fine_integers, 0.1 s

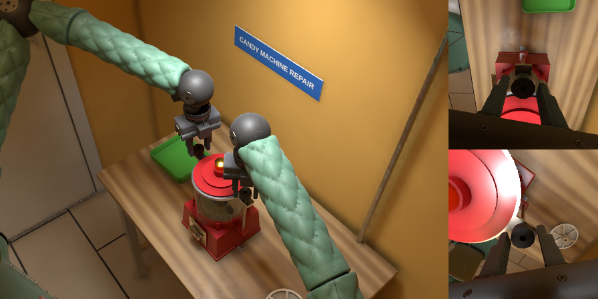R 668 -104 270, 0 0 -100, 73 -69 0, 39. L 669 91 270, 0 0 -100, 98 -19 0, 40. Base. Camera 206 -578 1121, 44 53 -73, 77 -63 1
66797,-10428,26992,-28800,-12434,4,3865,66920,9130,26968,-24211,-19983,-25,3950,0,0,0

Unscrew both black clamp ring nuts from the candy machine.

66836,-10387,26953,-30844,-6104,-57,3865,66952,9167,26973,-27874,-14423,-28,4551,-11,-23,2
